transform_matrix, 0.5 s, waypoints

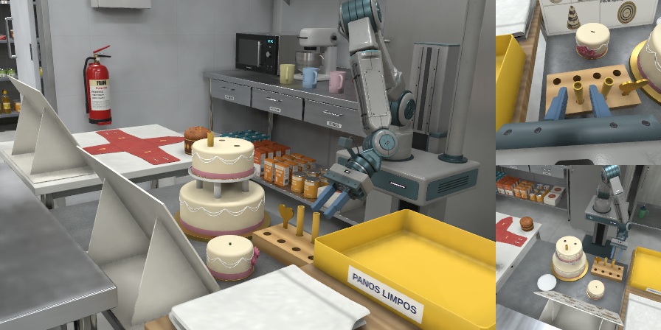R 573 221 116, 79 -3 -61, -4 -100 1, 34. Base. Camera 1372 990 557, -57 -77 -29, -81 59 2
matrix: 0.606 -0.039 0.794 0.573 -0.019 -0.999 -0.034 0.221 0.795 0.005 -0.607 0.116; gripper: 0.034
base: 0.000 0.000 0.000

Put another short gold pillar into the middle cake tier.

matrix: 0.605 -0.037 0.795 0.593 -0.019 -0.999 -0.032 0.221 0.796 0.004 -0.605 0.101
